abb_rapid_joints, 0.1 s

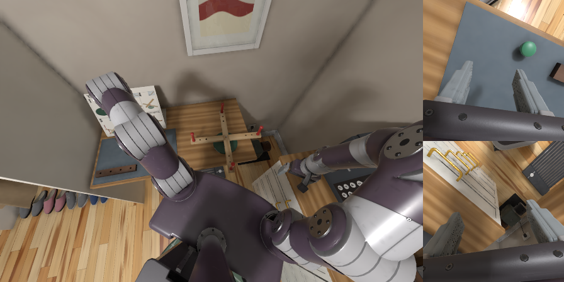R joints 10 2 31 127 3 19 -13, 325 -228 245, -1 1 -100, 0 100 1, 94. L joints 64 30 40 93 -5 30 -13, 205 474 136, -15 -17 -98, -74 68 -1, 61. Torso joints 819. Base. Camera 34 29 879, 43 20 -88, 42 -91 -1
T_ROB_R: MoveAbsJ [10.2,2.0,31.1,127.2,2.8,19.1,-12.9], vmax, fine, tool0;
T_ROB_R: g_MoveTo 94.0;
T_ROB_L: MoveAbsJ [64.5,29.8,39.6,92.6,-4.8,29.7,-12.7], vmax, fine, tool0;
T_ROB_L: g_MoveTo 60.9;
Set_torso [818.6];
Set_base [0.0,0.0,0.0];

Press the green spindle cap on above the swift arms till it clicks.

T_ROB_R: MoveAbsJ [10.1,2.0,31.1,127.2,2.6,19.1,-12.6], vmax, fine, tool0;
T_ROB_L: MoveAbsJ [72.2,34.8,40.0,89.1,-9.5,29.0,-13.5], vmax, fine, tool0;
